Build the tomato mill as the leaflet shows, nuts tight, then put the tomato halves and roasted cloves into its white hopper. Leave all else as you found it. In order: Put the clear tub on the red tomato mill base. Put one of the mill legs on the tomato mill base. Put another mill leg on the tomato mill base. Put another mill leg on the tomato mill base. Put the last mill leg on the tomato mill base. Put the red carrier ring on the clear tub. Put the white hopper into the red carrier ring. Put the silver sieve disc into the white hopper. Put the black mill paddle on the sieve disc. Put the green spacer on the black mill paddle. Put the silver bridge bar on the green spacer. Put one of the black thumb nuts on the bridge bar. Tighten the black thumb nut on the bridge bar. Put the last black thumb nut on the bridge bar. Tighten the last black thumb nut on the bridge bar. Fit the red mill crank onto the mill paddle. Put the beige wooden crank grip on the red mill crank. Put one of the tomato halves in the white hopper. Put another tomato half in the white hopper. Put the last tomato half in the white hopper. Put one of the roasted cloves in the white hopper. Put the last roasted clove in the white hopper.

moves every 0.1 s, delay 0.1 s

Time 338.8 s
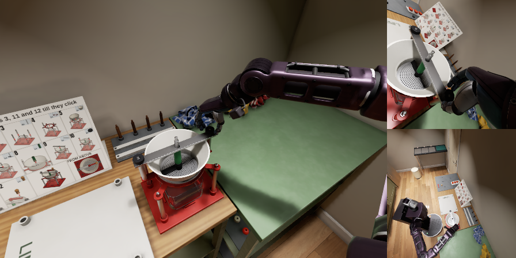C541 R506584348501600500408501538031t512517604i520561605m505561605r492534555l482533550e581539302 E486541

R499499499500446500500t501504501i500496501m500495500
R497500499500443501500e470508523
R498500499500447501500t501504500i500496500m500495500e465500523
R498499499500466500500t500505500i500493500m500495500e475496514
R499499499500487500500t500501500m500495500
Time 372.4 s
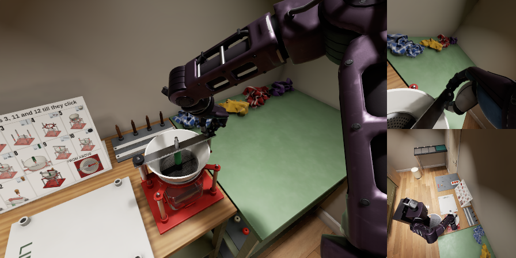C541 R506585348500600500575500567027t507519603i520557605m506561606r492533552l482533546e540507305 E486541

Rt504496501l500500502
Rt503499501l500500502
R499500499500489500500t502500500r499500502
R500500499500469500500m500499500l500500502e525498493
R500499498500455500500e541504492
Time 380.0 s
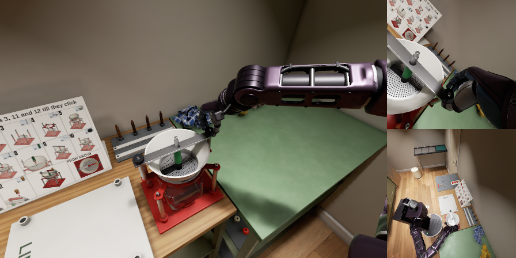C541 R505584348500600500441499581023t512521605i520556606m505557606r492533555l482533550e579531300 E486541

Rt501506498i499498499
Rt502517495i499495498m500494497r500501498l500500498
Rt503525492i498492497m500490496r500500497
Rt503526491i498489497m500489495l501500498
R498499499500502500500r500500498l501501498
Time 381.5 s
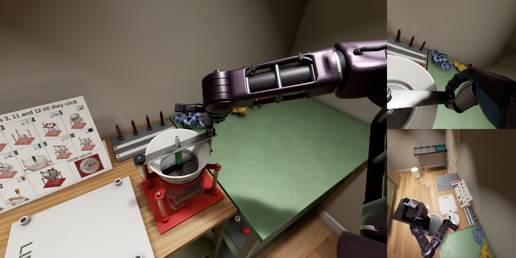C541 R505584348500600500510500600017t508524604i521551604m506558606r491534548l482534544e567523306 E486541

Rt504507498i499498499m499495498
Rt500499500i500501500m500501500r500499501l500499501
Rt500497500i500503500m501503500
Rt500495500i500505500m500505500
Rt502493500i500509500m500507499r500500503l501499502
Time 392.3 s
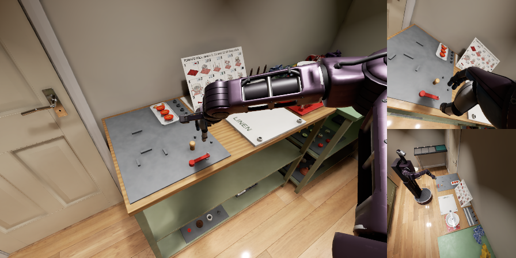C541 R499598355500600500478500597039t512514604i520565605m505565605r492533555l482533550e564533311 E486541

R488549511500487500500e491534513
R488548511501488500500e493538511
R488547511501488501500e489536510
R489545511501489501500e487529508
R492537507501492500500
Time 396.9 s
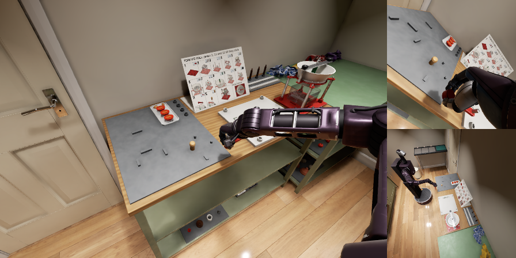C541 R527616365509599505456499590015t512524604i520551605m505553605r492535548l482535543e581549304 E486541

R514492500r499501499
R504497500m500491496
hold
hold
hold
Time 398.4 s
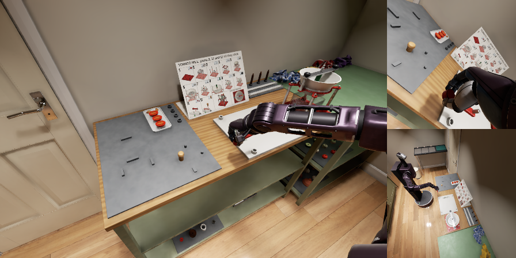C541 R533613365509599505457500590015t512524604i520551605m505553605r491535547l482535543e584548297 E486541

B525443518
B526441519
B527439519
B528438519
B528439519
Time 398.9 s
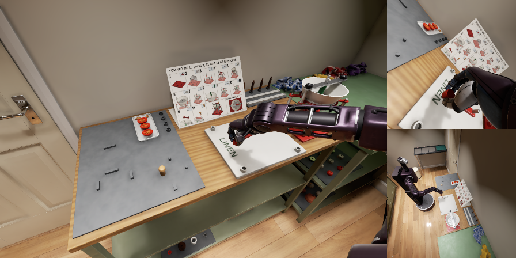C541 R532613365509599505457500590015t512524604i520551605m505553605r491535547l482535543e583548297 E486541

B527440520
B527441520
B526443518
B524445517
B522449516
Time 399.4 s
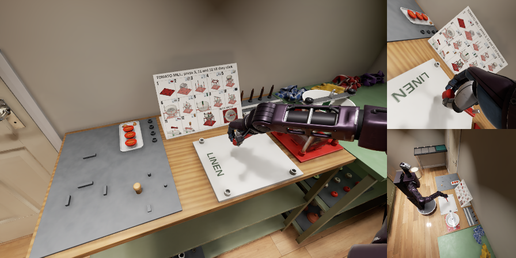C541 R532613365509599505457500590015t512524604i520551605m505553605r491535547l482535543e585548299 E486541

B521453515
B519459513
B516463512
B514469510
B511475508
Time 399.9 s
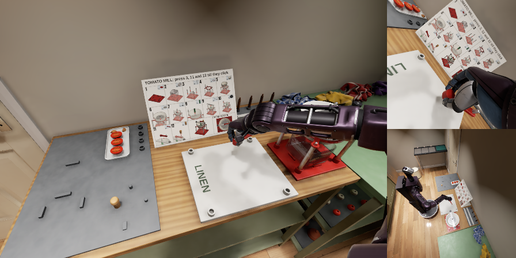C541 R532613365509599505457500590015t512524604i520551605m505553605r491535547l482535543e584548297 E486541

B508482506
B505488504
hold
hold
hold
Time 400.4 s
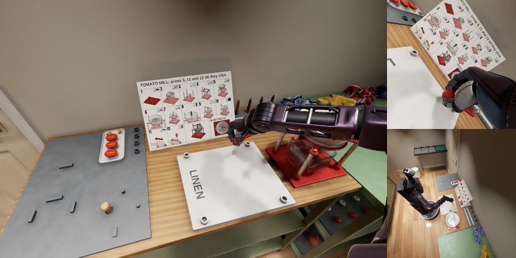C541 R532613365509599505457500590015t512524604i520551605m505553605r491535547l482535543e585548299 E486541

R510489499
R523478501500501500500
R532469501500502501500
R535464500500502501500
R536461500500502501500i498492497r500501500
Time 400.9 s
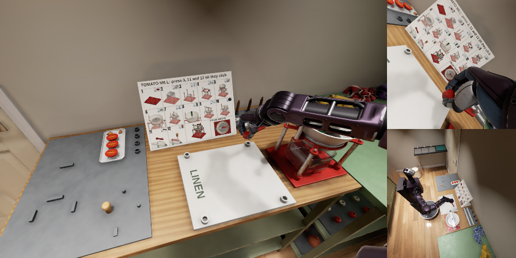C541 R544601366508600505459499591015t512524604i520551605m505553605r491535547l482535543e592546291 E486541

R537461500
R537461501499502500500t502519494i498491497m500489496
R538461501499502500500t503521493i499489496m500488495
R539464501500502501500t503522492
R542468501500503501500
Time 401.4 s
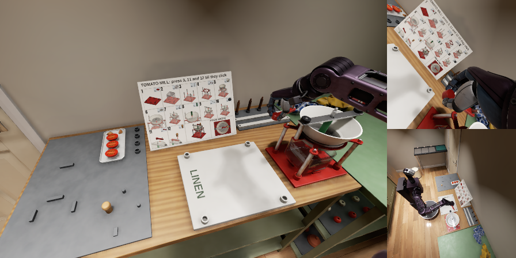C541 R565581366506600504462499592015t512524604i520550605m505553605r491536547l482535543e598546283 E486541

R546475501
R549482501500503500500
R551487501500503500500e502496495
R552490501499503501500
R551492501
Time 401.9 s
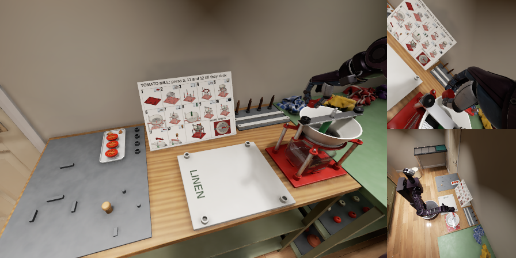C541 R592573367504600503466499594014t512524604i521550605m505553605r491536547l482535543e599545280 E486541

R547496502500502500500
R534502501500502500500
R520506500500502499500
R509505500
Rt502515496i498493498m500491496
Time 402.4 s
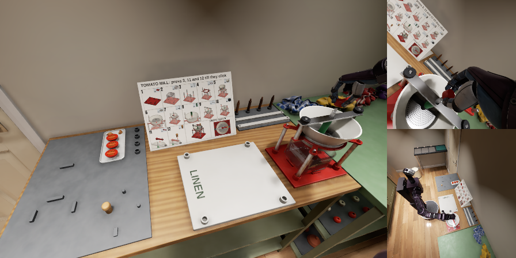C541 R608573368503600503469499595014t512524604i521550605m505553605r491536547l482535543e597544283 E486541

hold
hold
Rt502516495
hold
R499499499
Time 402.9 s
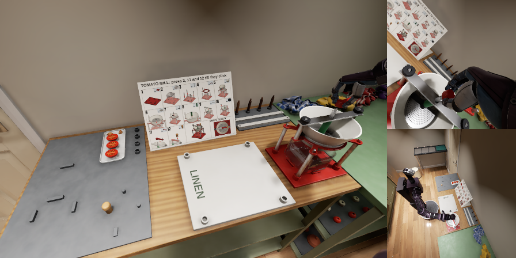C541 R608574368504600503469499595015t512524604i520550605m506553605r491536547l482535543e597544283 E486541

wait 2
R499500500501502500500
R499501500501504499500
R499501500501504499500
R499500500502504499500
R499500500502504499500
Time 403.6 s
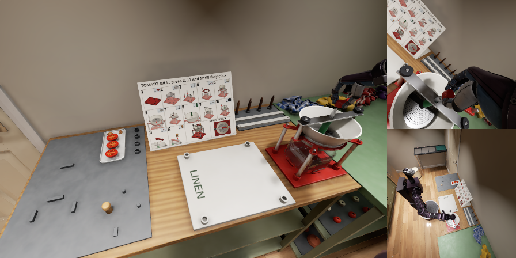C541 R608574369505600503473498596015t512524604i520550605m506553605r491536547l482535543e598545283 E486541

R499501500502505499500
R499503500501504499500
R499505500501503499500
R499509500t503516495m499491496
R499511499
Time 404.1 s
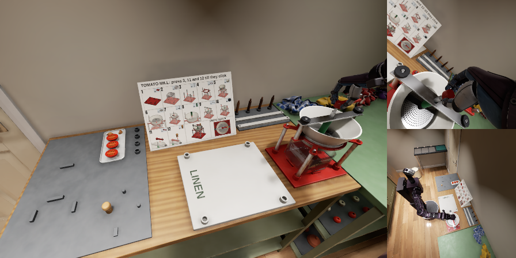C541 R609576369507600506480496598015t512524604i520550605m506553605r491536547l482535543e599547280 E486541

R499510499
R499508499
hold
Rt502518494i498492497m499490496
Rt502520493i498491496m499489495
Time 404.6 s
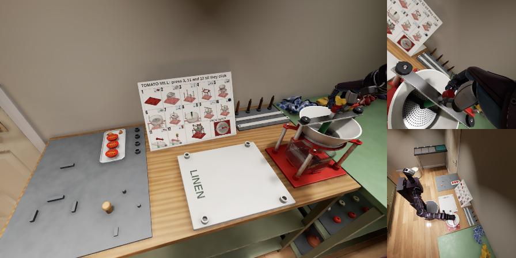C541 R609580369507600506480495598015t513524604i520551605m505553605r491536547l482535543e600548280 E486541

Rt503523492i498490496m499488495
Rt503522492m500488494
R499498500
R499495500
R499495500t501519493i498492497m499490495
Rt501516495i498493498m499491496
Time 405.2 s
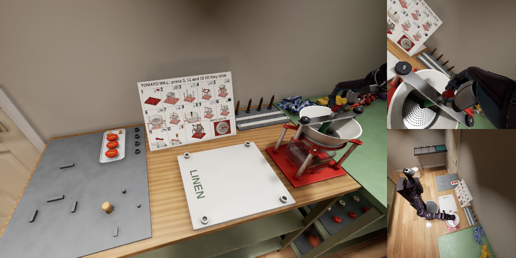C541 R609579369507600506480496598014t514524604i520550605m506552605r491536547l482535543e599547280 E486541

R498496499t501517495
Rt501519493i498492497m499490495
Rt501516495i499493497m499492496
Rt500505499i500498499m500497499
Rt500499500i500501500m501501500
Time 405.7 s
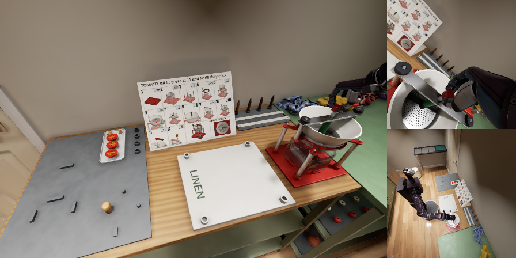C541 R609579369507600506480496598015t514524604i520551605m505553606r491536547l482535543e599547280 E486541

Rt500497500i500503500m501503500
Rt500495499i500505500m500505499
Rt500492500i500511500m499510499r500498502l500500502
Rt499493500m499508500r500497503l500499503
Rt499497500i500506500m500505500r500499504l501498505
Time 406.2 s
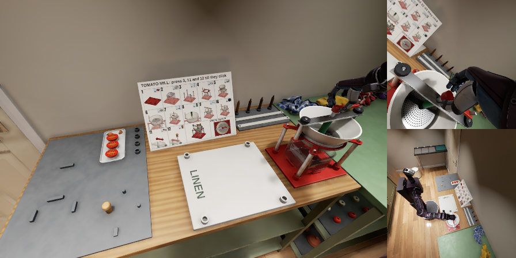C541 R609578369507600506480495598030t513517604i520559605m505561605r491535548l482535544e600547280 E486541

Rr500500503
Rm500499500r500500502l500500503
R498498499t500501500r500500502l500500501
R499488499l500500502
R496477498t500499500i500502500m500502500r500500502
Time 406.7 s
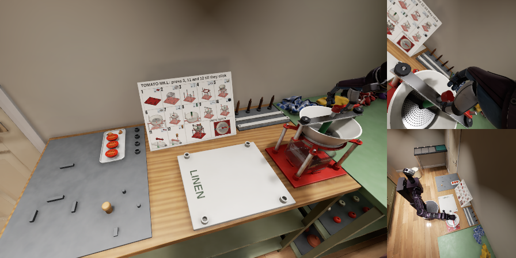C541 R609577369507600506480495598034t513516604i520563605m505563605r491534553l482533549e599547280 E486541

R483479494500497500500m500502500
R468487490499494500500r500500502
R458499487499491500500
R451506486499490500500
R449511485499489500500r500500501
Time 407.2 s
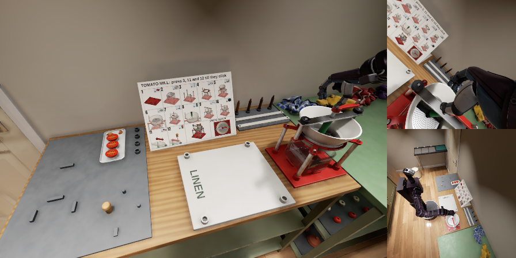C541 R592572365507600506469496595037t513515604i520565605m505565605r491534555l482533550e601548277 E486541

R448512485499489501500
R447512485499489501500
R448512485499489501500
R448512485498489501500
R447512485499489501500
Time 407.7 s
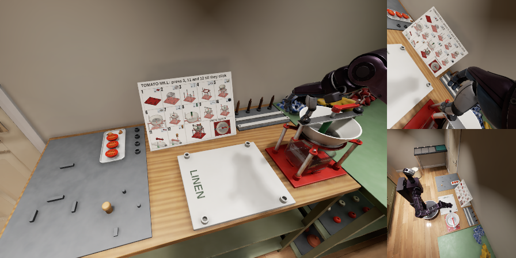C541 R568578358506600506453497588037t513515604i520565605m505565605r491534555l482533550e602550275 E486541

R447512485499489501500
R447512484499489501500e494492509
R448512485499489501500e492489513
R448511485499489501500e490489516
R449512485499489500500e488491519
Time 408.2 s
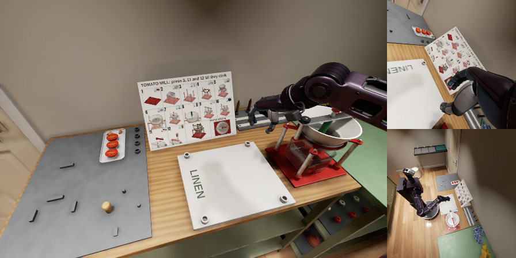C541 R538584349504600505435498576037t513515604i520565605m505565605r491534555l482533550e598545282 E486541

R449512485499489500500e485489521
R448512485499489501500
R449511485499490501500
R449511485499490501500
R449511485499489501500
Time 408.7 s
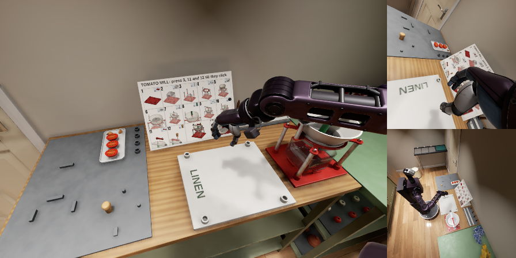C541 R511590341503600504421500562037t513515604i520565605m505565605r491534555l482533550e588540296 E486541

R449511485499489501500e468492528
R449511485499490501500e466492527
R449512485499489500500e462495527
R449511485500489500500e460498525
R449511485500489501500e457501523
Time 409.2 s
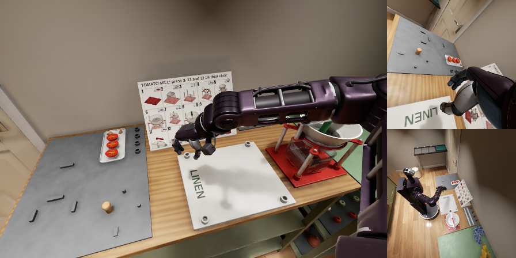C541 R484597333502600503411501545037t513515604i520565605m505565605r491534555l482533550e568536310 E486541

R450511485499490501500e457503520
R449511485499490501500e455504518
R449511485500489501500e454506515
R449512484500489501500e452507512
R449511485500490501500
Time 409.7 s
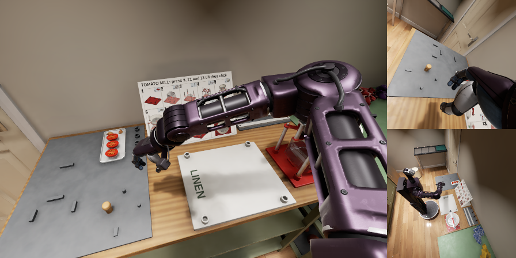C541 R458603326501600502404501526037t513515604i520565605m505565605r491534555l482533550e543538319 E486541

R449511485500490501500
R450511485500490500500
R450511485500489500500
R453510486500490501500
R462508489499492501500e465511495
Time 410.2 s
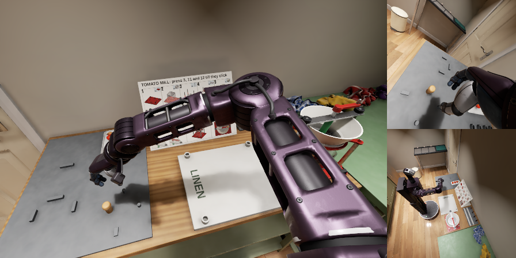C541 R431609318501600501400501507037t513515604i520565605m505565605r491534555l482533550e518546320 E486541

R472505492500494501500e474508495
R485503495
hold
R500499500500500500500
hold
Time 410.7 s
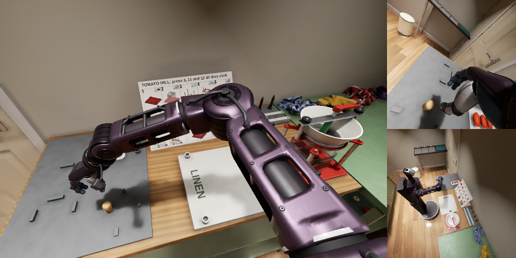C541 R424611316500600500400500502037t513515604i520565605m505565605r491534555l482533550e511548319 E486541

R500500499
hold
R500505499e501505500
R500513499e500513500
R500520499e500520500
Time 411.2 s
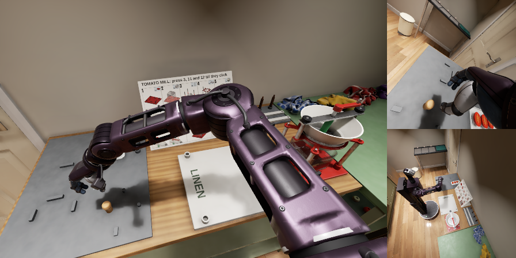C541 R424611316500600500400500502037t513515604i520565605m505565605r491534555l482533550e511548319 E486541

R500525499e500524500
R500526499e500526500
R499524499e500524500
R499518499e501520500
R500509499e501511500
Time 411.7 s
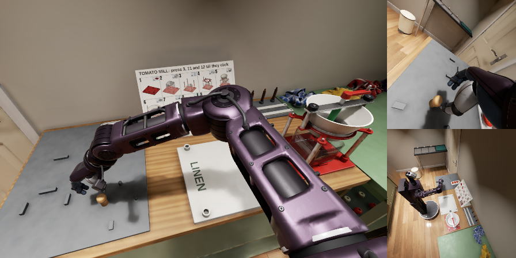C541 R424612316500600500400500502037t513515604i520565605m505565605r491534555l482533550e511549319 E486541

hold
hold
hold
hold
R500506500
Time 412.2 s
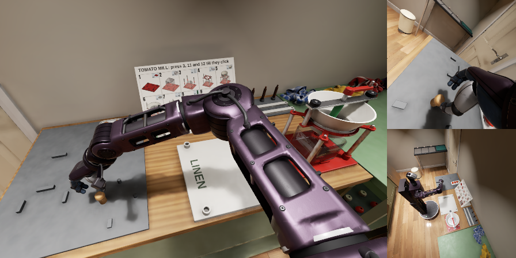C541 R424611316500600500400500502037t513515604i520565605m505565605r491534555l482533550e511548319 E486541

R501510500
R501508500
hold
R500501499
R500500499
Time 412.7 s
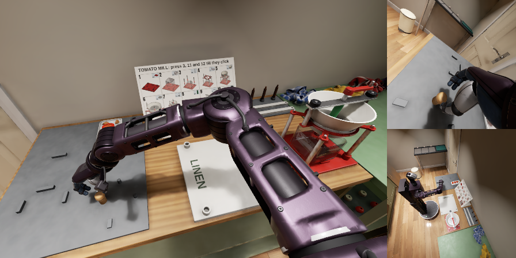C541 R424614316500600500400500502037t513515604i520565605m505565605r491534555l482533550e511550319 E486541

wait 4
R501500499
hold
hold
hold
R500511499
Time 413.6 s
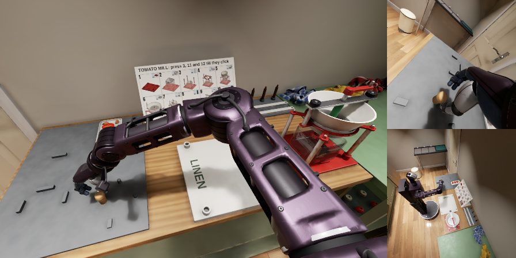C541 R425614316500600500400500502037t513515604i520565605m505565605r491534555l482533550e511550319 E486541

R500521499
R499524499
R499520499
R500512499
R500505499
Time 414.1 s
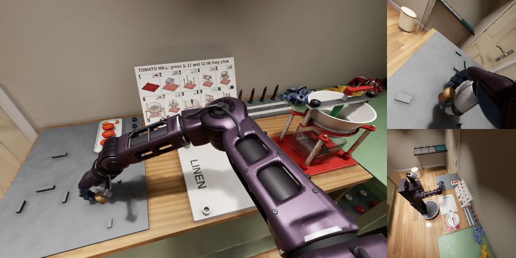C541 R425624316500600500400500502037t513515604i520565605m505565605r491534555l482533550e510557319 E486541

hold
R500500499
hold
Rt500505500i500495500m500495500
hold
Rm500495500
